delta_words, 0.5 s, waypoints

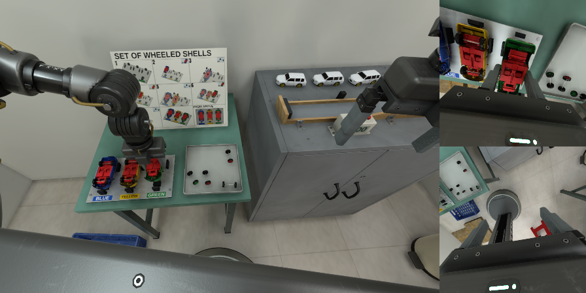R 254 234 180, 0 100 0, 99 0 -12, 110. L -218 547 317, 0 100 0, 100 0 7, 50. Camera 618, 0 81 58, 100 0 0

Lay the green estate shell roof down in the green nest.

R near 1 L down 28 cw 1 close 4
